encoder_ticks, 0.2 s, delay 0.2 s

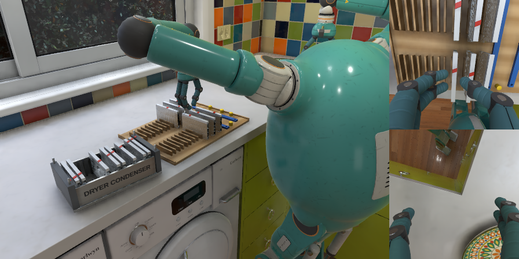R joints 72 105 -36 125 -63 99 -166, 311 -348 201, 1 1 -100, 84 54 1, 126, tips 0 -75 146, 12 74 147, -12 74 147. L joints 117 89 -96 127 -71 80 -16, 354 266 128, 0 1 -100, 27 -96 0, 18, tips 0 18 145, 12 -17 147, -12 -17 146. Torso joints 476. Base. Camera -514 767 525, 77 -46 -45, -52 -85 -3
2865,3237,1637,3472,1332,3178,156,126,0,-75,146,12,74,147,-12,74,147,3375,3057,951,3497,1235,2959,1872,18,0,18,145,12,-17,147,-12,-17,146,476,0,0,2048

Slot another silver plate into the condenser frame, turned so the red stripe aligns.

2865,3237,1637,3472,1332,3178,156,126,0,-75,146,12,74,147,-12,74,147,3358,3055,946,3502,1217,2942,1873,18,0,17,145,12,-17,146,-12,-17,146,476,0,0,2048
